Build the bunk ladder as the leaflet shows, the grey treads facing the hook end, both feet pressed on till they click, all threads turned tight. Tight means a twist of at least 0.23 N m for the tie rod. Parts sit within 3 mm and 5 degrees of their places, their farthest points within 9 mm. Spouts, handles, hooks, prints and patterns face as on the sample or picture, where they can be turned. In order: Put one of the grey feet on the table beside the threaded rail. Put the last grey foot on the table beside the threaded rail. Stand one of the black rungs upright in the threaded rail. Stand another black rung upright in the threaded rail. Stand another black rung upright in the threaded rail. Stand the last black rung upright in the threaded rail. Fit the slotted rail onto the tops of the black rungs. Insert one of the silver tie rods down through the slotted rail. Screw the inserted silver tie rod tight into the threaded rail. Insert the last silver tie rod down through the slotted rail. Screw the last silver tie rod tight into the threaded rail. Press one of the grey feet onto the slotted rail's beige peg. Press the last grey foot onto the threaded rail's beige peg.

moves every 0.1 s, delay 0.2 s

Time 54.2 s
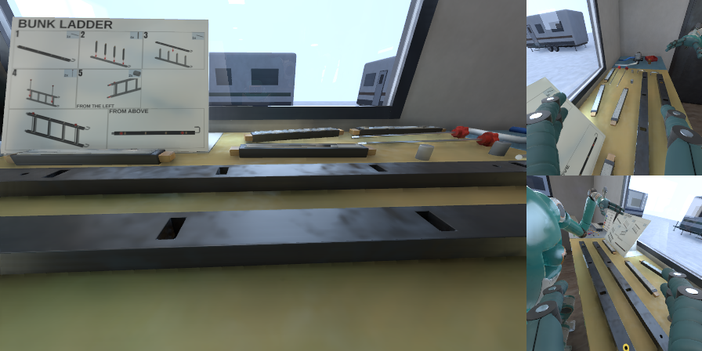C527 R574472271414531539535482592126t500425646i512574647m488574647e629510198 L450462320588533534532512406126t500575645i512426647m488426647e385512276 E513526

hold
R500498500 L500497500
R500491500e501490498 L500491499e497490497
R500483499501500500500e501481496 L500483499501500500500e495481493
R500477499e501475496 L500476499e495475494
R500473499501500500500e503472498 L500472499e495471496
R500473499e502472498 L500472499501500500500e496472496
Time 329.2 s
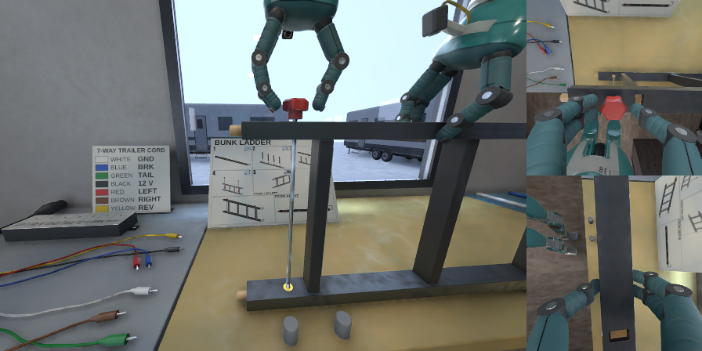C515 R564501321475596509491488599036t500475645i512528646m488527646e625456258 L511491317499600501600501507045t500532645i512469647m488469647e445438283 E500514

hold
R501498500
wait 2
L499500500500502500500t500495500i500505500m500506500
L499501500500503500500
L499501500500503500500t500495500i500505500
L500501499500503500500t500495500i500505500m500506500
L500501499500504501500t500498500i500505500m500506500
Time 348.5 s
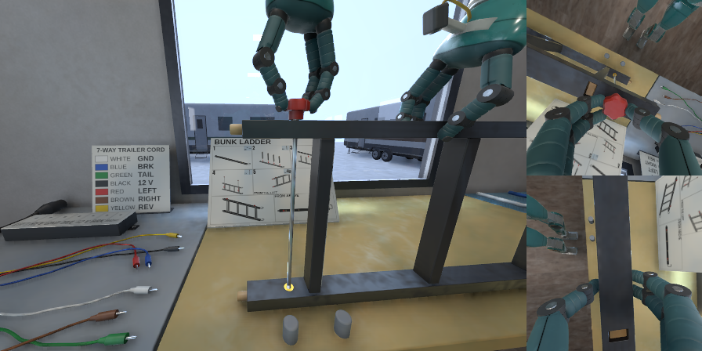C515 R564500321475596509490488599036t500474645i512527646m488527646e625456258 L511492317498600502404499471024t500523645i512480647m488483646e444442285 E500514

L498500500500554500500e499506503
L498499500500554501500
L497499500500554501500
L497499500500554501500e500504501
L497499500500554501500
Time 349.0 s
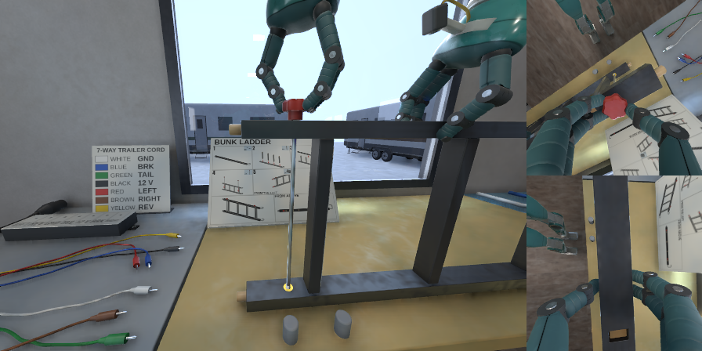C515 R563500321474596509490488599036t500474645i512527646m488527646e625456258 L511492316499600501425499566024t500523645i512480647m488482646e444446286 E500514

L497499500501554501500
L497499500501554501500e499504502
L497499501500555501500
L497499501500554501500
L498499501501554501500e499503500
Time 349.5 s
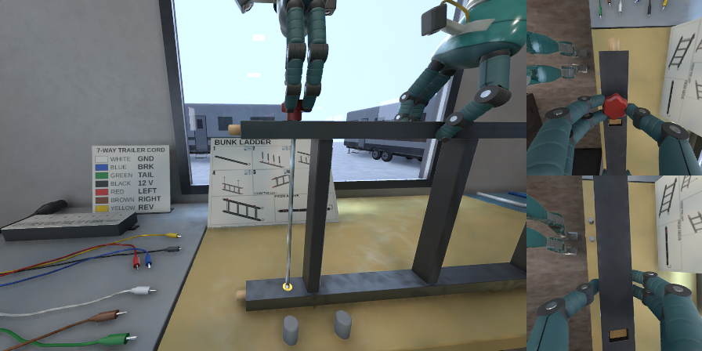C515 R563500321474596509490488599036t500474645i512528646m488527646e625456258 L511492316499600501507499600024t500523645i512480647m488483646e444448287 E500514

L498499501501550501500t500492497i500509497m500506498
L498499501500532500500t500497499i500503499m500502499
Lt500501500i500499500m500499500
Lt500502500i500497500m500497500
Lt500503500i500496500m500496500
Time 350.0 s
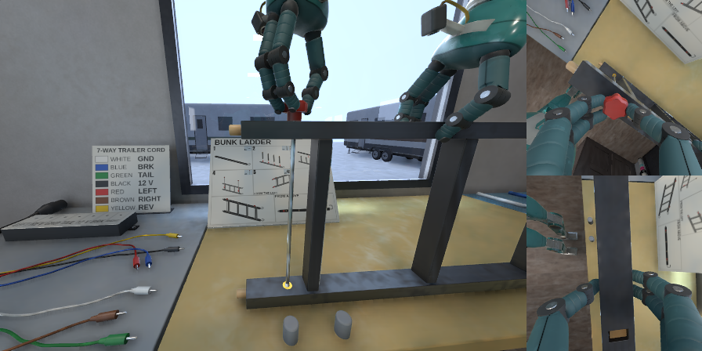C515 R563500321474596509491488599036t500474645i512528646m488527646e625456258 L511492316499600501576500565026t500524645i512480647m488483646e444451287 E500514

Lt500504500i500495500m500495500
Lt500508500i500491500m500488500
Lt500506500i500493500m500488500
Lt500503500m500492501
hold
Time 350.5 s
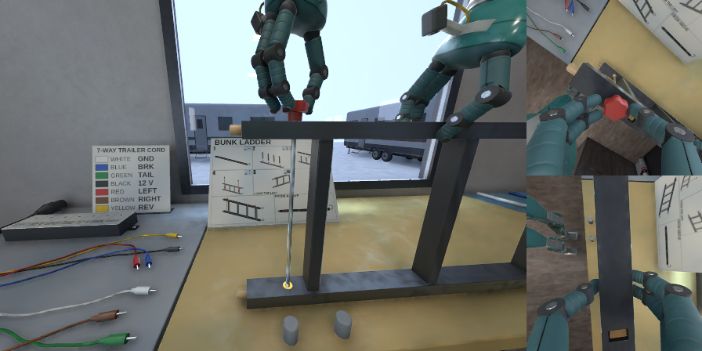C515 R564501321475596509491488599036t500474645i512528646m488527646e625456258 L510492317499600501576500565043t500532645i512471647m488472646e444451287 E500514

L500500499500497500500
L500500499500477500500m500501500
L500500500500456500500e500494499
L501499500500447500500
L501499500500445500500
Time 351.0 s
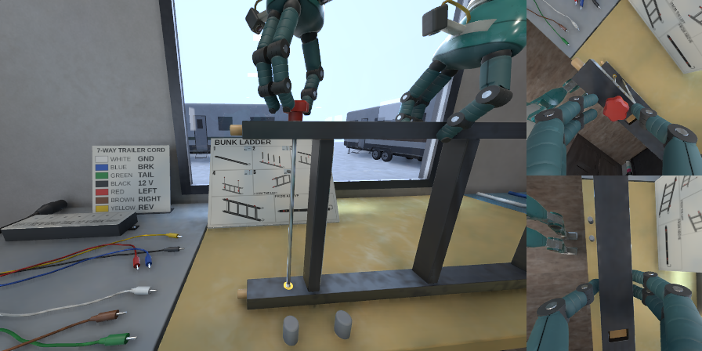C515 R564500321475596509491488599036t500474645i512528646m488527646e625456258 L510492316498600501550500587046t500532645i512469647m488469647e444450287 E500514

L500500499500445500500e499494498
L500500499500445499500
L500499499501445499500
L500500499500445500500e500493498
L500500500500445500500
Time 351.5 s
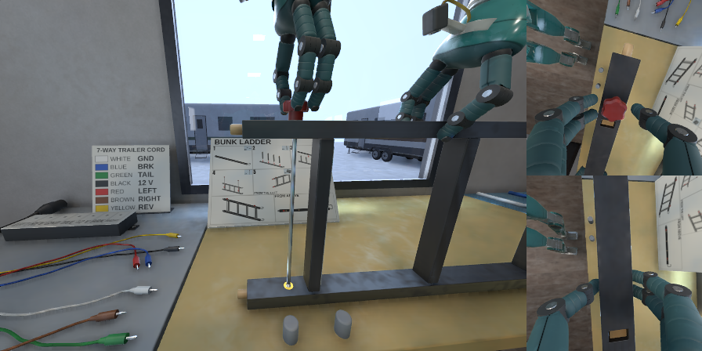C515 R564500321475596509491488599036t500474645i512528646m488527646e625456258 L510492316499600502452498587046t500532645i512469647m488469647e444447286 E500514

L500499500500445499500
L500499500500445499500e500493497
L500500500500445500500
L501499500500444499500
L500501499500444499500e500492497
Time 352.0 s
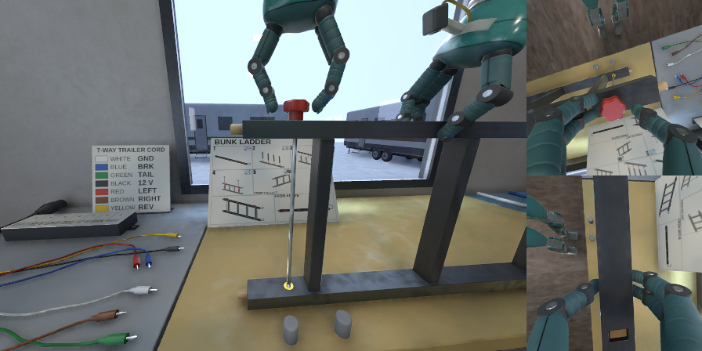C515 R564501321475596509491488599036t500474645i512528646m488527646e625456258 L510492317498600502400498504046t500532645i512469647m488469647e444443285 E500514

L499500499500445500500
L500499499500445499500
L500500500500445499500e500492497
L500500500500445499500
L500500500500445500500
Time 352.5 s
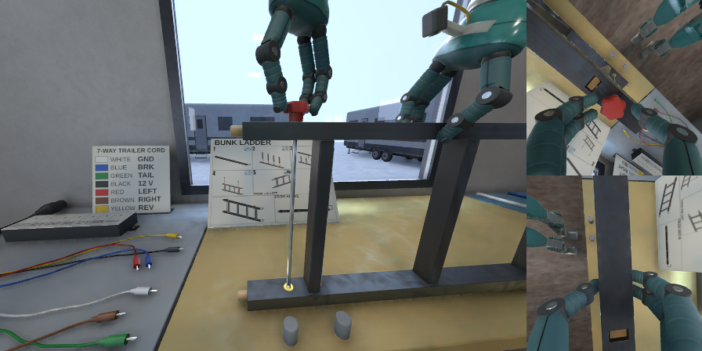C515 R564501321475596509491488599036t500474645i512528646m488527646e625456258 L510492316498600501446500416046t500532645i512469647m488469647e444440283 E500514

L500499499500445499500e501490496
L501499499500445499500
L500500499500445499500e503489495
L500500500500445500500
L500499500500445500500
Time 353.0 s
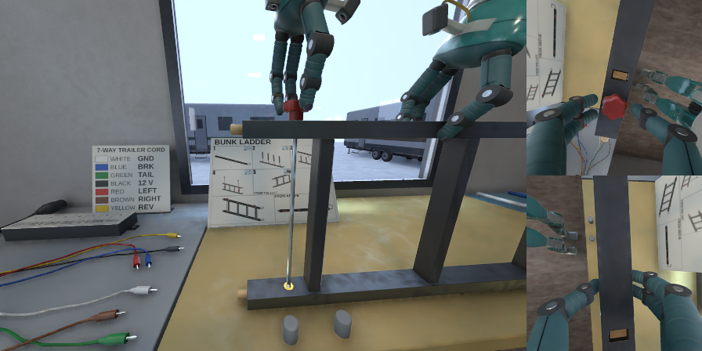C515 R564500321475596509491488599036t500474645i512528646m488527646e625456258 L510492316498600501545502411046t500532645i512469647m488469647e445434281 E500514

L500500500500445499500e503489494
L500500499500445499500
L500500499500445499500
L501500500500448500500
L500499500500468500500
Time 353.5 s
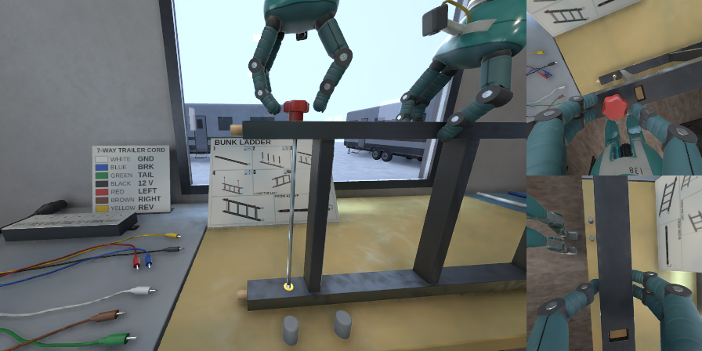C515 R564501321475596509491488599036t500474645i512528646m488527646e625456258 L510492316499600501600501493046t500532645i512469647m488469647e446429278 E500514

L500500499500489500500
hold
L500500500500500500500
Lt500496500i500505500m500504500
L500500500500502500500t500495500m500505500
L500500499500503500500i500506500m500505500e501497498
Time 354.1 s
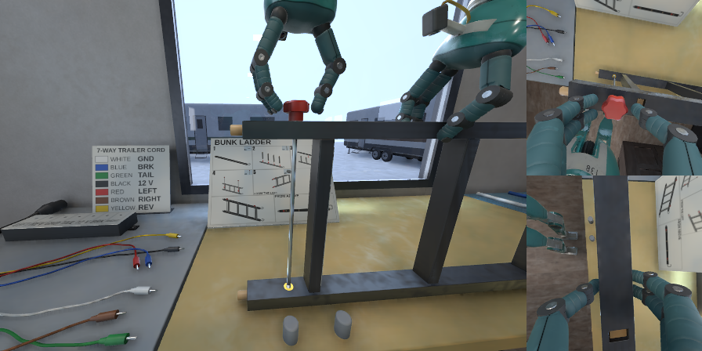C515 R564500321475596509490488599036t500474645i512528646m488527646e625456258 L510492316498600501598502522046t500532645i512469647m488469647e447428277 E500514

L500500499500503500500t500495500i500506500m500505500
L501499499500504500500t500495500i500506500m500505500
L500500500500504500500t500495500i500506500m500505500
L499500500500503500500t500501500i500506500m500505500
L499500500500503500500i500502500m500505500
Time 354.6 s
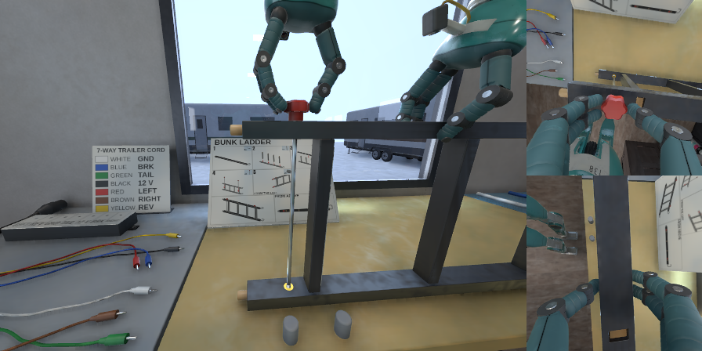C515 R564500321475596509490488599036t500474645i512528646m488527646e625456258 L511492316498600501599502516031t500526646i512478647m488476647e448427277 E500514

L500500500500507500500m500505500
L500500500500525500500i500499500m500505500
L500500500500544500500t500497499i500504499m500502499
L500500500500552500500t500492498i500508498m500505498e496509505
L500500500500554500500t500488497i500511497m500507497
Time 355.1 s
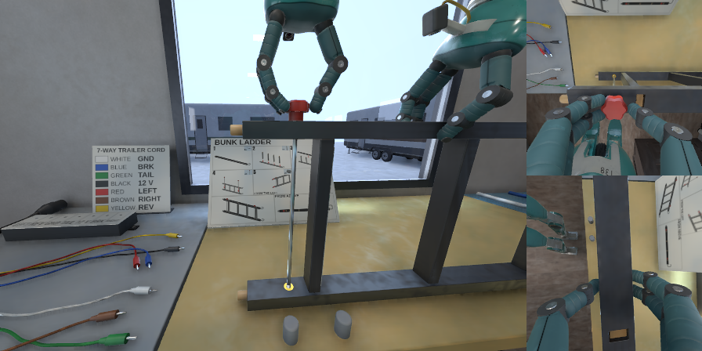C515 R564500321475596509490488599036t500474645i512528646m488527646e625456258 L510492316498600501599502488029t500527646i512479647m488482647e446430279 E500514

L501499500501554500500t500488496i500512496m500509497
L501499500500554500500t500488497i500513496m500510497e498509505
L500499500500554501500t500490497i500512496m500509497
L501499499500554501500t500489497i500513496m500509497
L501499499500555500500e498508504
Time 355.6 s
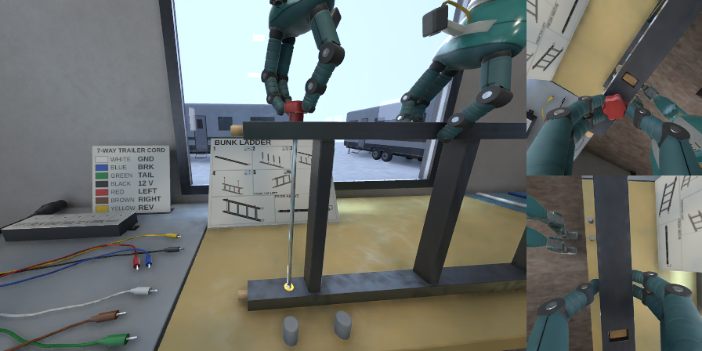C515 R564500321475596509491488599036t500474645i512528646m488527646e625456258 L510492317498600501543502410024t500523645i512481647m488483646e445435281 E500514

L500499499500555500500
L500499499500554500500t500488496
L500499499500554500500e500507503
L500499500500554501500
L500499499501554501500
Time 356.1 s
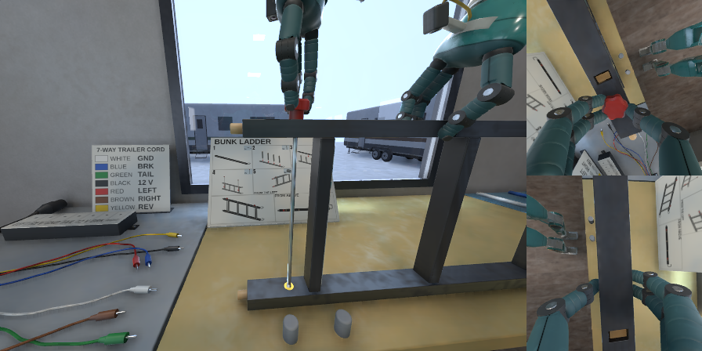C515 R564500321475596509490488599036t500474645i512527646m488527646e625456258 L510492317498600501455500411024t500523645i512481647m488483646e444439284 E500514

L499499499500554500500e499506502
L499499500500554500500
L499499500500554501500
L498499499500555501500e500506503
L498499499500555501500
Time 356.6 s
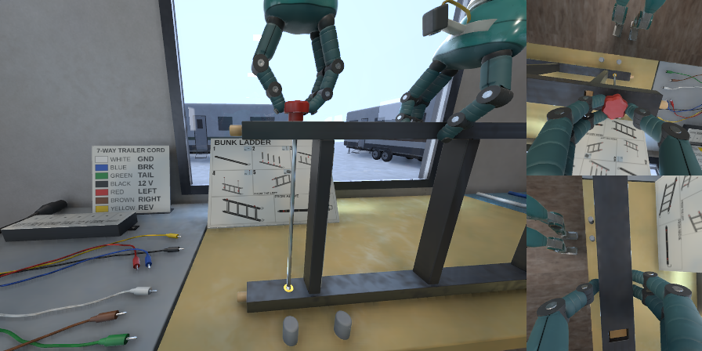C515 R564501321475596509490488599036t500474645i512527646m488527646e625456258 L511493316499600501400499502024t500523645i512481647m488483646e444445285 E500514

L498499500500554501500
L498499500500554501500e500504501
Rt500532486i500472489 L498499500500554501500
L498499500501554501500
L497499500500554500500e499503501
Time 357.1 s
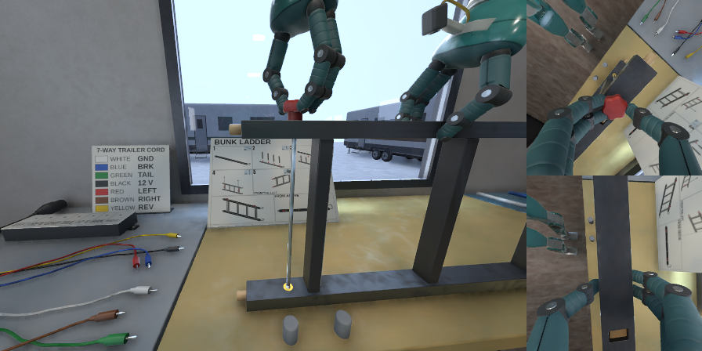C515 R564500321475596509490488599036t500474645i512527646m488527646e625456258 L511492316499600501449498586024t500523645i512481647m488483646e444448286 E500514

L497499500500554501500
L498499501501554501500
L498499501501554500500
L498499500500550500500t500491497i500510497m500506498e499502501
L499499500500532501500t500497499i500503499m500502499
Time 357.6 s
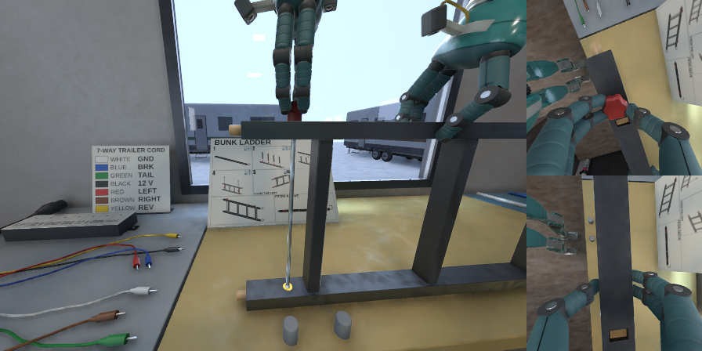C515 R563501321475596509490488599036t500474645i512528646m488527646e625456258 L511492316498600501547500589024t500523645i512481647m488483646e444451287 E500514

Lt500501500i500499500m500499500
Lt500502500i500497500m500497500
L499499500t500503500i500496500m500496500
Lt500504500i500496500m500496500
Lt500509500i500490500m500487500
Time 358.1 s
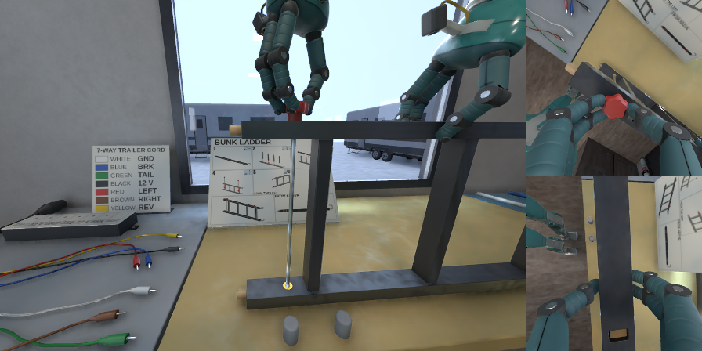C515 R564500321475596509491488599036t500474645i512528646m488527646e625456258 L511492316498600501576501565027t500526645i512480647m488482646e445451287 E500514

Lt500507500i500491499m500489500
Lt500503500
Lt500499500i500497499m500497500
L500500500500497500500
L500500500500478499500
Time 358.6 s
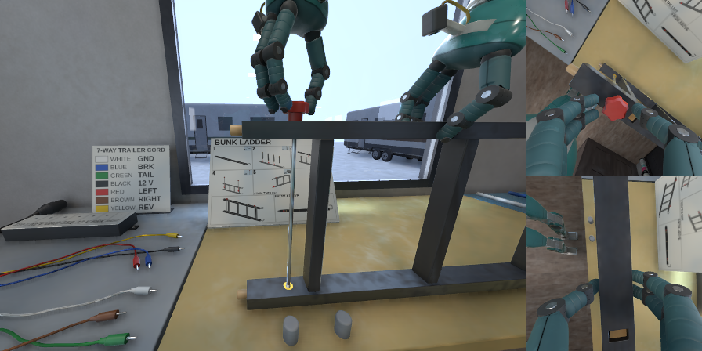C515 R564500321475596509491488599036t500474645i512527646m488527646e625456258 L510492316498600501576501565047t500533645i512469647m488469646e445451287 E500514

L500500499500458499500
L500499499500448500500
L501499500500447500500e500492498
L501500500500446500500
L499500500500447500500
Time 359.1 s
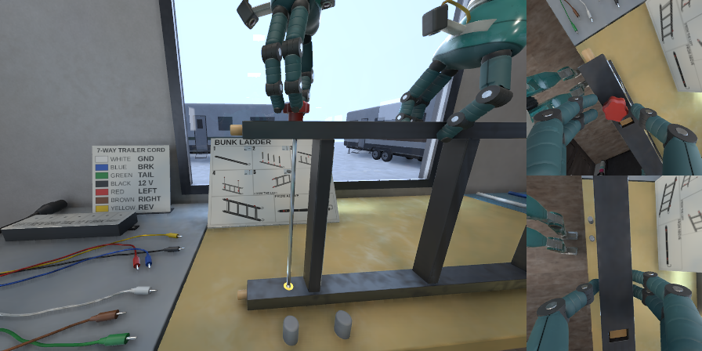C515 R564500321475596509491488599036t500474645i512527646m488527646e625456258 L511492316498600501524499597045t500532645i512469646m488469646e444449287 E500514

L500499500500447499500
L500499499500447499500e499494498
L500500499500446500500
L500499499500446500500e500491497
L500500500500446500500
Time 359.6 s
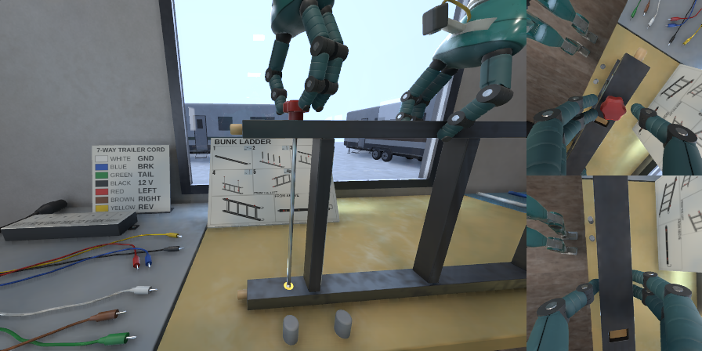C515 R564500321475596509490488599036t500474645i512527646m488527646e625456258 L510492316498600501431498573045t500532645i512469646m488469646e444446286 E500514

L500500500500447499500
L500500500500447499500e500493497
L500499499500446500500
L500499499500446500500
L500501499500447499500e500493498
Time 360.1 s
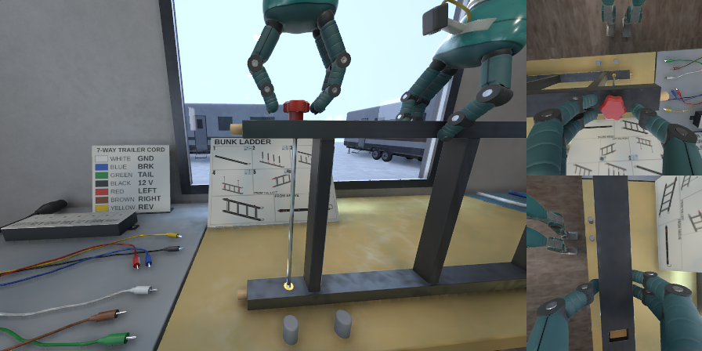C515 R564501321475596509490488599036t500474645i512527646m488527646e625456258 L510492316498600501402498481045t500532645i512469646m488469646e444442284 E500514

L500499500500447499500
L500499500500446499500
L500500500500447499500e502491497
L500500500500447500500
L500500499500447500500
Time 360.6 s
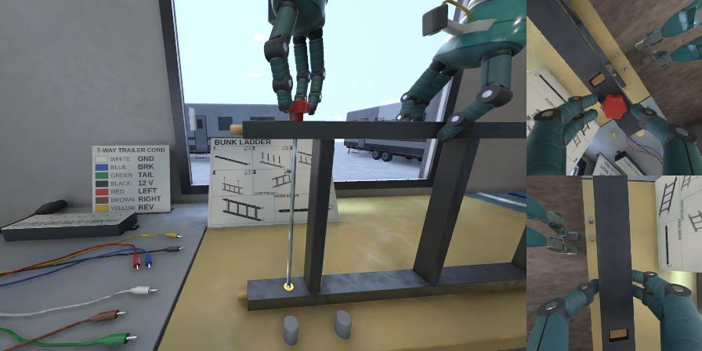C515 R564500321475596509490488599036t500474645i512527646m488527646e625456258 L510492316499600501464501407045t500532645i512469646m488469646e444438283 E500514

L501500499500446500500e502490495
L500500500500446499500
L500499500500450499500
L500499499500469500500
hold
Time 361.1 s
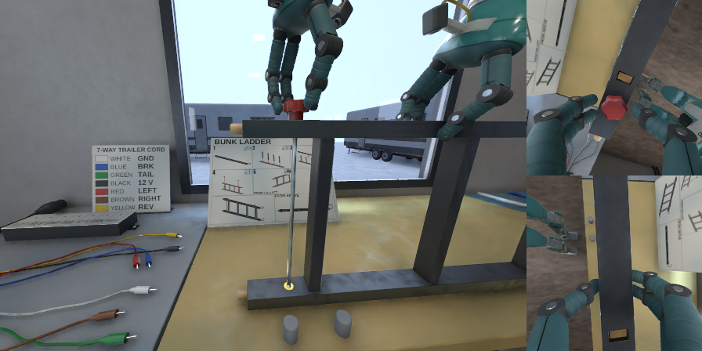C515 R564500321475596509490488599036t500474645i512527646m488527646e625456258 L510492317498600501559502419045t500532645i512469646m488469646e445434281 E500514

hold
L500500500500500500500
Lt500496500i500504500m500504500
L499500499500502500500t500495500i500505500m500505500
L499501499500503500500
L499501500500503500500t500495500i500505500m500505500
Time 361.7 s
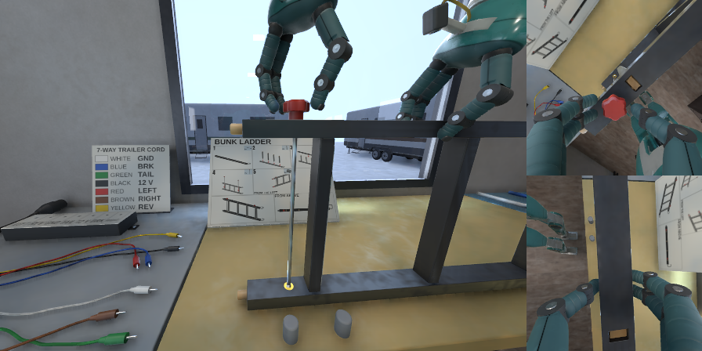C515 R564500321475596509490488599036t500474645i512527646m488527646e625456258 L511492316498600501572502431043t500530645i512470646m488471646e445433281 E500514

L500500500500504500500t500495500i500504500m500505500
L500499500500504500500i500504500
L500500500500503500500t500501500i500504500m500505500
L500500500500503500500t500501500i500504500m500505500e500497498
L500500500500507500500i500504500
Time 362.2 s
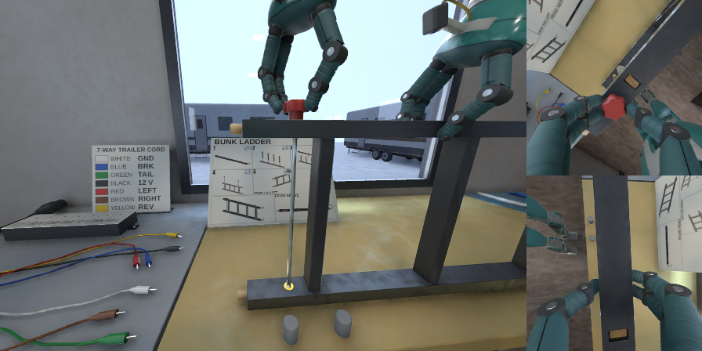C515 R564500321475596509490488599036t500474645i512527646m488527646e625456258 L510492316498600501568502426030t500525646i512477646m488478646e445434281 E500514

L500499499500522500500i500505500m500505500
L499500499500539500500i500505500m500499500
L499500500500547500500t500495499i500503499m500503499
L500500500500548500500t500486496i500508497m500509497e499506503
L501500499500549500500t500479492i500514494m500515494
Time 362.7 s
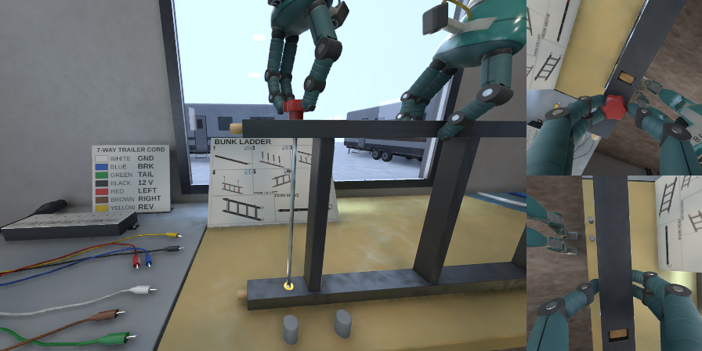C515 R564500321475596509490488599036t500474645i512527646m488527646e625456258 L510492316498600501532502405029t500526646i512480647m488481647e444436282 E500514

L500499499501549501500t500482493m500513495
L500499499500548501500t500485495m500512496
L500499499500548500500i500515495e500506502
L500499499500549500500
L499499499500546500500t500483493i500516494m500513495
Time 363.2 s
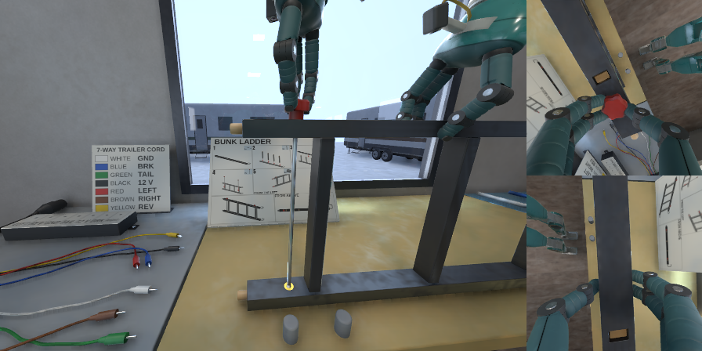C515 R564500321475596509490488599036t500474645i512527646m488527646e625455258 L510492316498600501445500417023t500522645i512481646m488483646e444440284 E500514

R500499500 L499500500500528500500t500484495i500515495m500512496
L499499500500510501500t500483494i500517494m500513495
Lt500481492i500518493m500515494
Lt500483494i500517494m500514495
L499499500500501500500t500480492i500519493m500516494
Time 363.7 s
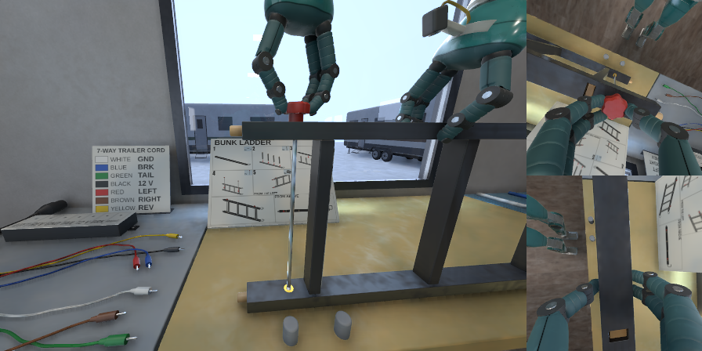C515 R564501321475596509490488599036t500474645i512527646m488527646e625456258 L511493316498600501410499457023t500522645i512480646m488483646e444443285 E500514

L499499500500510500500t500479491i500520492m500517493
L499499499500520500500e499499500
L499499499500525500500t500481492i500519493m500515494
L499499500500527501500t500479491i500520492m500517493
L499499500500527501500
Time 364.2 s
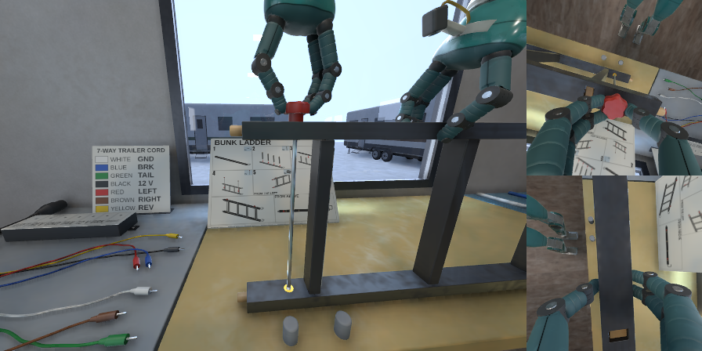C515 R564501321475596509490488599036t500474645i512527646m488527646e625456258 L511493316499600502403499475023t500522645i512480646m488484646e443443285 E500514

L498499499500524500500
L498499499500515500500
L498499499500506501500
hold
hold
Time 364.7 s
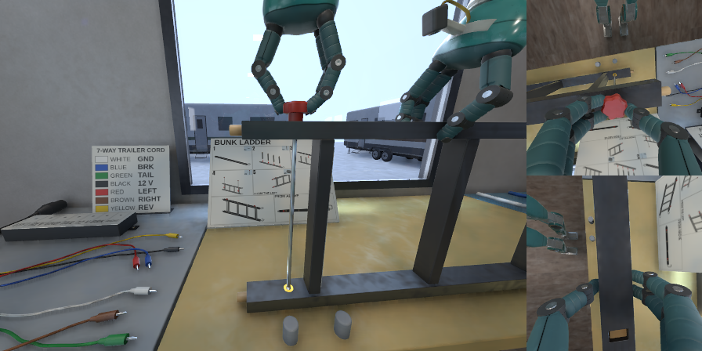C515 R564501321475596509490488599036t500474645i512527646m488527646e625456258 L511493316499600501401499513022t500522645i512480646m488484646e444445285 E500514

L498499500500510500500
L498499500500521500500e500499500
L498499500500525501500
L498499500500525501500
L498499500500525501500
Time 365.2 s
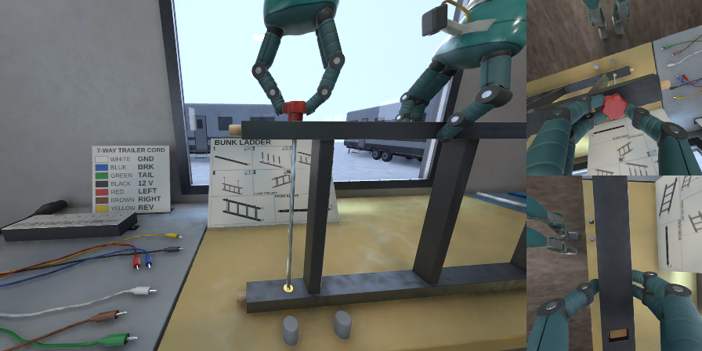C515 R564501321475596509490488599036t500474645i512527646m488527646e624456258 L511493316499600501406499533022t500522645i512480646m488484646e444445285 E500514

L498499500500523501500
L498499500500515501500
hold
hold
L498499499501511500500t500476489i500524490m500520491
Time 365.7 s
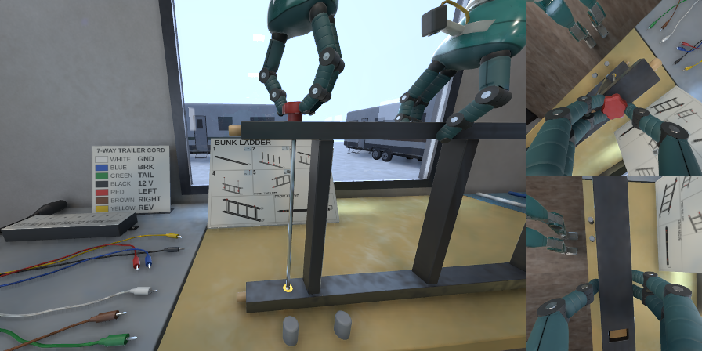C515 R563501321475596509490488599036t500474645i512527646m488527646e624456258 L511493316498600501424498565023t500522645i512480646m488484646e444447286 E500514

L498499499501522500500t500471486i500527488m500523489
L498499500500526501500t500470485i500528488m500524489e500499500
L498499500500526501500
L498499500500526501500
L498499500501525501500
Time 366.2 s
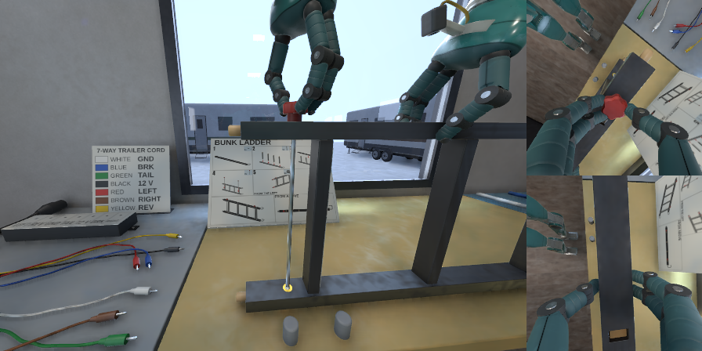C515 R563501321474596509490488599036t500474645i512527646m488527646e624456258 L511493316499600501447499585022t500521645i512481646m488484646e444447286 E500514

L498499500501516501500
hold
hold
L498499500500509500500
L498499500500518500500
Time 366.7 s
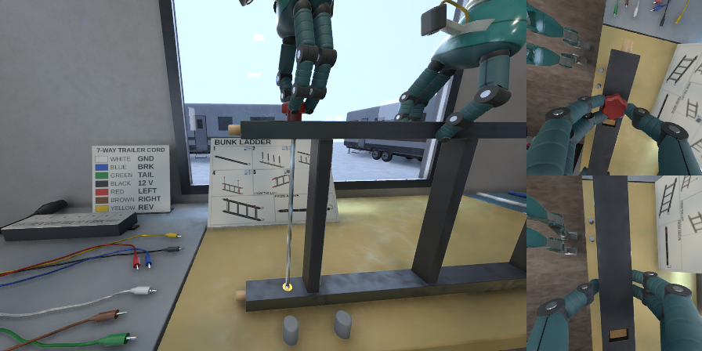C515 R563500321474596509490488599036t500474645i512527646m488527646e624456258 L511493316498600501473498596022t500522645i512481646m488484646e444448287 E500514

L498499500500522501500
L498499500501523501500
L498499500501523500500e498498500
L497499500500521500500
L498498500500513501500
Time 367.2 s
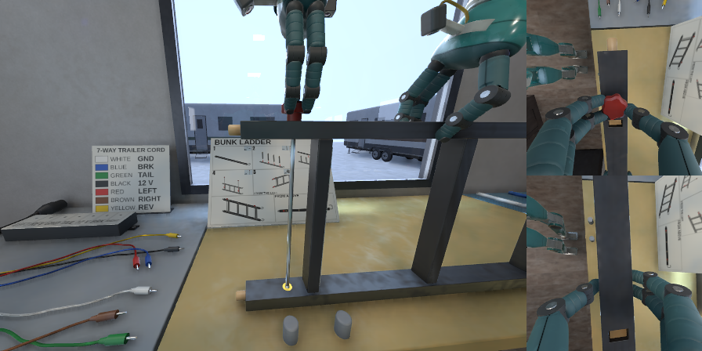C515 R563500321474596509490488599036t500474645i512527646m488527646e625456258 L511493316499600501507499600022t500522645i512481646m488484646e444449287 E500514

L498499500501505501500
hold
hold
L498499500500511500500
L498499501500521500500
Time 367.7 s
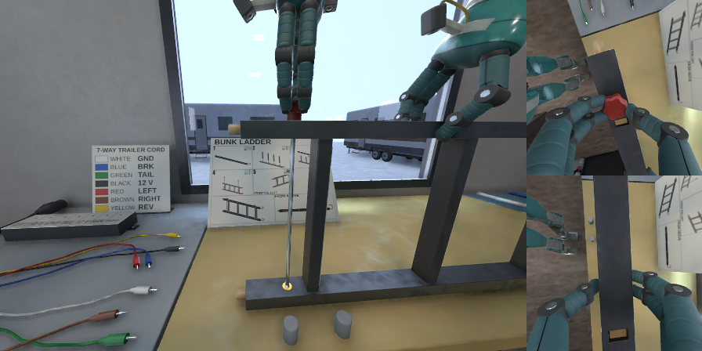C515 R563500321474596509490488599036t500474645i512527646m488527646e625456258 L511492316498600501523499597022t500522645i512481646m488485646e444449287 E500514

L498499501500516500500
hold
hold
Lt500477490i500521492m500517493
Lt500492497i500508498m500506498
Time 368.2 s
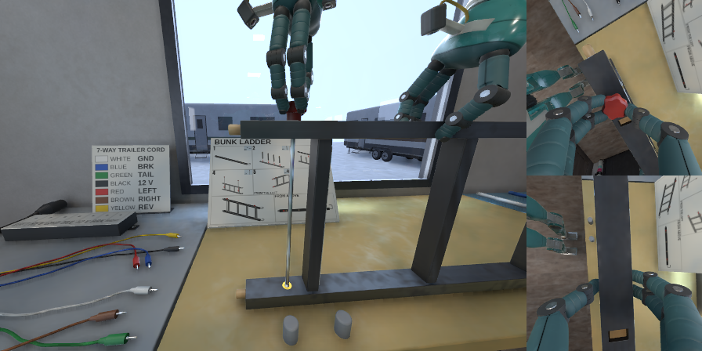C515 R563500321474596509491488599036t500474645i512527646m488527646e625456258 L511492316499600501541500591022t500522645i512481646m488485646e444450287 E500514

Lt500501500i500499500m500499500
L498499500t500502500i500498500m500498500
Lt500502500i500496500m500496500
Lt500503500i500496500m500496500
Lt500509500i500491500m500487500
Lt500510500i500492500m500485500
Lt500505500m500487500
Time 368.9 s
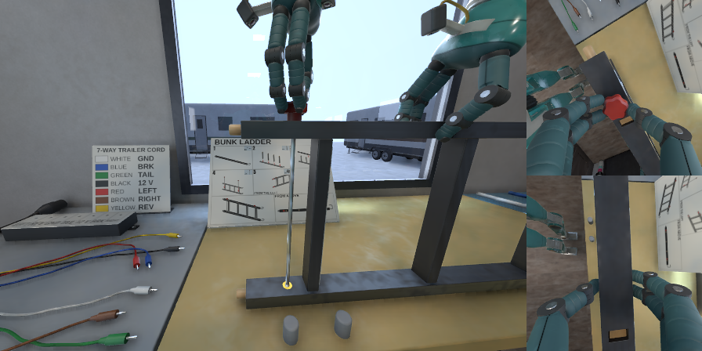C515 R563500321475596509491488599036t500474645i512527646m488527646e625456258 L510492316499600501542500591031t500527645i512477647m488480646e444450287 E500514

Lt500500501m500495500
Lt500498500m500501500
hold
hold
L500488499
L500478499
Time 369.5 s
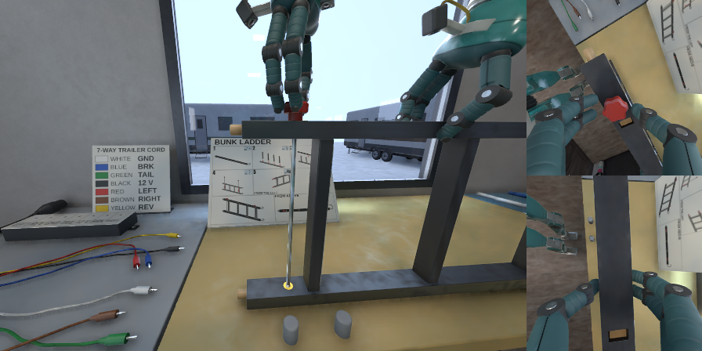C515 R564500321475596509491488599036t500474645i512527646m488527646e625456258 L510492316499600501542500591046t500532645i512470647m488469646e444450287 E500514

L498474498e501479493
L493477497501498500500i500501500e494477492
L477484493503492498500t500496500i500503500m500502500e470484493
L461493488504486496500t500500501i500501500m500499500e448494494
L452499486505484495500t500496500i500503500m500503500e438499491
